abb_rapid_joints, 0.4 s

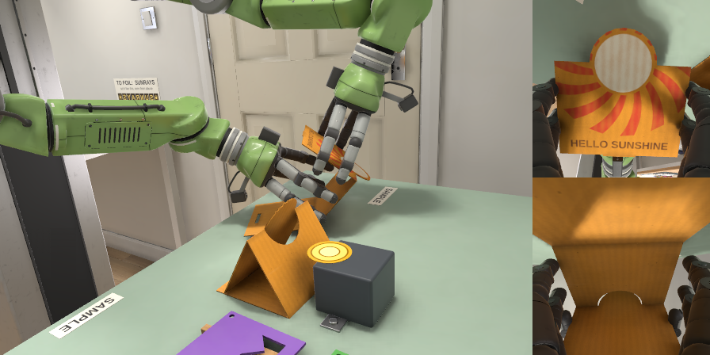R joints -49 -21 20 81 111 50 147, 471 39 851, 86 13 -50, -16 99 0, 126, tips 19 -74 147, 18 74 147, -18 75 146, -18 -74 147. L joints -16 20 44 22 137 140 -118, 485 39 907, -42 -6 -91, 16 -99 0, 126, tips 18 72 147, 18 -70 147, -18 -72 146, -18 70 147. Torso joints 805. Base. Camera 585 -640 1114, -28 90 -32, 96 26 -9
T_ROB_R: MoveAbsJ [-49.4,-20.7,19.6,81.3,110.8,49.7,147.4], vmax, fine, tool0;
T_ROB_R: g_MoveTo 126.1;
T_ROB_R: Set_thumb [18.6,-74.3,146.6];
T_ROB_R: Set_index [18.4,73.8,146.6];
T_ROB_R: Set_middle [-18.4,74.5,146.2];
T_ROB_R: Set_ring [-18.4,-74.3,146.6];
T_ROB_L: MoveAbsJ [-15.7,20.3,43.6,22.4,136.6,140.1,-117.9], vmax, fine, tool0;
T_ROB_L: g_MoveTo 126.1;
T_ROB_L: Set_thumb [18.4,72.1,146.7];
T_ROB_L: Set_index [18.4,-70.0,147.0];
T_ROB_L: Set_middle [-18.4,-72.2,146.4];
T_ROB_L: Set_ring [-18.4,69.8,146.8];
Set_torso [805.3];
Set_base [0.0,0.0,0.0];

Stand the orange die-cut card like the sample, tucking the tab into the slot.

T_ROB_R: MoveAbsJ [-57.3,-36.0,25.9,96.9,113.1,61.3,138.0], vmax, fine, tool0;
T_ROB_R: g_MoveTo 120.3;
T_ROB_R: Set_thumb [18.6,-73.2,147.1];
T_ROB_R: Set_index [18.4,61.6,146.7];
T_ROB_R: Set_middle [-18.4,61.7,146.8];
T_ROB_R: Set_ring [-18.4,-62.4,146.9];
T_ROB_L: MoveAbsJ [-16.4,15.8,46.6,26.1,136.2,138.9,-116.7], vmax, fine, tool0;
T_ROB_L: g_MoveTo 110.9;
T_ROB_L: Set_thumb [18.4,65.4,148.8];
T_ROB_L: Set_index [18.4,-49.9,151.7];
T_ROB_L: Set_middle [-18.4,-58.6,150.8];
T_ROB_L: Set_ring [-18.4,50.5,152.1];
Set_base [-0.1,0.1,0.0];
